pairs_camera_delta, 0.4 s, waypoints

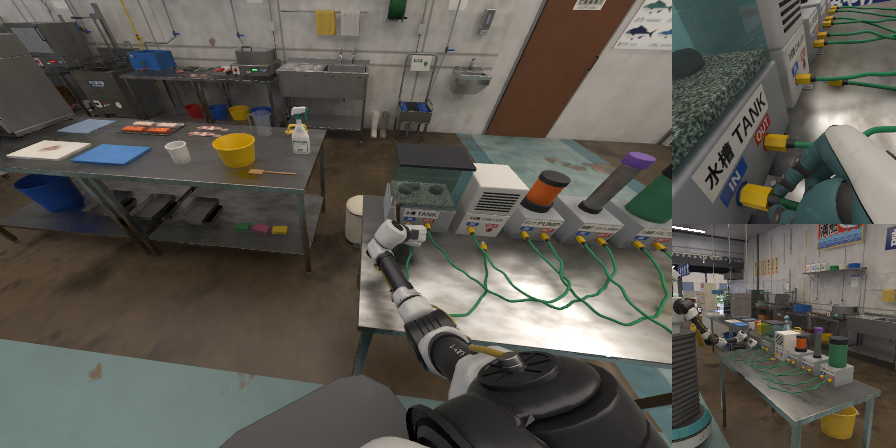R 289 23 874, 9 -1 100, 99 10 -9, 0, tips 13 36 123, 16 55 126, 7 45 63, -10 42 56, -22 42 51. Base. Head -24 42. Camera 660, 1 -72 -69

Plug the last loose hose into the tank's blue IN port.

position x=+0 y=-11 z=+8 rotation rx=+1.0 ry=-0.5 rz=-0.4 thumb thumb_x=+5 thumb_y=+26 thumb_z=-11 index index_x=+6 index_y=-30 index_z=-16 middle middle_x=+0 middle_y=-1 middle_z=+0 ring ring_x=+0 ring_y=+0 ring_z=+0 little little_x=+1 little_y=-1 little_z=+0 | base forward=+0 left=+0 turn_left=+0.0 | head pan=+0.1 tilt=+0.0
